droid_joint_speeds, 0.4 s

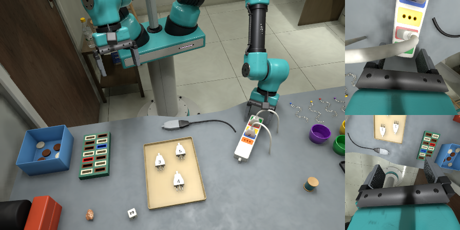R joints -12 18 107 -38 42 -156, 628 -256 347, 39 -2 -92, 15 -98 9, 94. L joints -2 54 86 -8 26 138, 748 196 36, 25 -28 -93, -74 -67 0, 72. Camera 1240 -261 799, -63 15 -76, 32 94 -8

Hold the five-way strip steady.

[0.00, 0.00, 0.00, 0.00, 0.00, 0.00, 0.00, 0.00, 0.00, 0.00, 0.00, 0.00, 0.00, 0.66]
